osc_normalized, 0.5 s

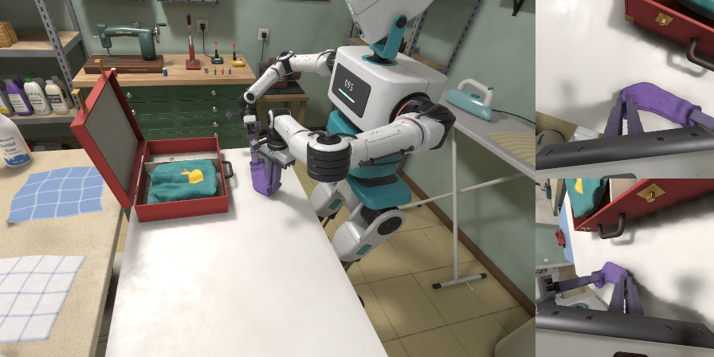R 389 -140 35, 2 77 -64, -19 -62 -76, 4. L 362 22 38, 0 3 -100, 47 -88 -2, 9. Base. Camera 618 729 681, -24 -74 -63, -96 26 7

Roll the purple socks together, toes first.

[-0.001, 0.001, -0.006, -0.039, -0.002, 0.001, 1.00, -0.025, 0.029, -0.059, -0.213, -0.108, 0.081, 0.88, 0.000, 0.000, 0.000]
